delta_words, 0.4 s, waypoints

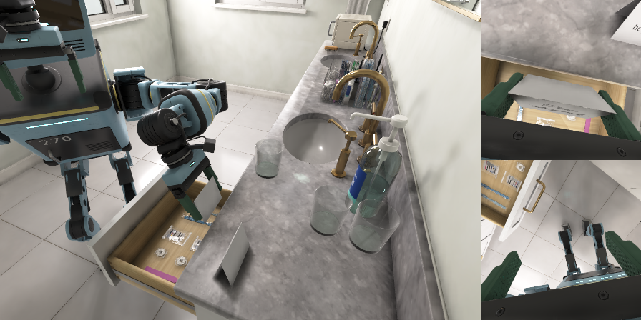R -411 220 530, 0 100 0, -92 0 -39, 110. L -74 457 434, 45 88 -18, -38 1 -92, 94. Camera 674, 1 61 79, 100 -2 0

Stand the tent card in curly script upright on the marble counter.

R right 0 L right 74 up 33 away 23 tipaway 0 close 1
